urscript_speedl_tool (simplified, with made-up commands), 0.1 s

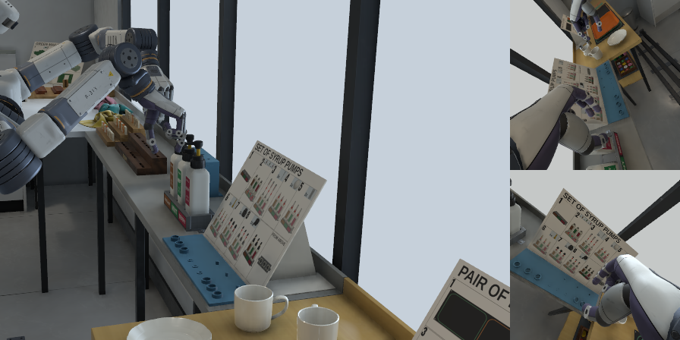R -186 346 1521, 0 100 1, 93 -1 37, 23, tips 15 20 124, 15 73 125, 7 43 74, -10 40 66, -22 39 60. L -267 338 1846, 0 100 0, -53 0 85, 38, tips 15 -21 125, 24 -74 125, 6 -74 125, -10 -40 66, -21 -39 59. Base. Camera 659, 1 25 97, 100 -4 0

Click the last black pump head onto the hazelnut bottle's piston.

halt
